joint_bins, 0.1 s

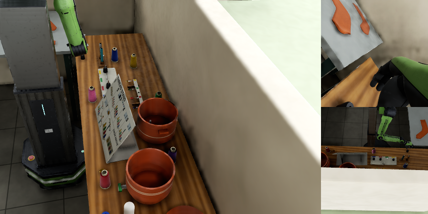R joints -18 12 96 -28 -9, 410 -252 108, 24 -27 -93, 96 23 18, 45, tips 15 17 124, 24 76 126, 6 77 125, -10 40 66. Torso joints 905. Camera -1516 -263 1316, 69 -24 -69, -24 -97 9

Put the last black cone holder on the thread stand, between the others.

127 128 129 127 128 120 128 128 128 128 128 128 128 128 128 128 128 128 125
